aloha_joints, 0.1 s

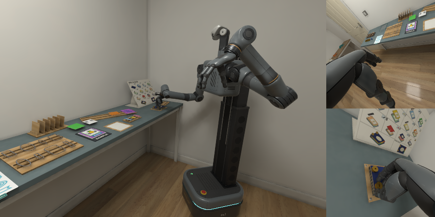R joints -12 26 -3 116 -12 -99 84, 407 -452 836, 0 0 -100, 16 -99 0, 17, tips 16 29 123, 25 65 125, 6 61 124, -14 43 56. L joints -17 66 56 131 83 -98 17, 386 468 1175, 0 0 -100, -100 0 0, 96, tips 17 13 122, 29 -106 123, 6 -107 125, -18 -107 121. Torso joints 673. Base. Camera 764 1084 1257, -25 -93 -27, -97 25 3
[-0.294, 1.144, 0.974, 2.283, 1.440, -1.717, 0.295, 1.00, 0.017, 0.013, 0.122, 0.029, -0.106, 0.123, 0.006, -0.107, 0.125, -0.018, -0.107, 0.121, -0.213, 0.456, -0.046, 2.022, -0.206, -1.724, 1.466, 0.18, 0.016, 0.029, 0.123, 0.025, 0.065, 0.125, 0.006, 0.061, 0.124, -0.014, 0.043, 0.056, 0.673, 0.000, 0.000, 0.000]

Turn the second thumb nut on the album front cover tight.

[-0.295, 1.142, 0.974, 2.284, 1.439, -1.716, 0.294, 1.00, 0.017, 0.013, 0.122, 0.029, -0.106, 0.123, 0.006, -0.107, 0.125, -0.018, -0.107, 0.121, -0.364, 0.566, -0.013, 2.130, -0.053, -1.447, 1.205, 0.25, 0.016, 0.025, 0.123, 0.025, 0.069, 0.125, 0.006, 0.066, 0.124, -0.014, 0.042, 0.059, 0.674, 0.000, 0.000, 0.000]
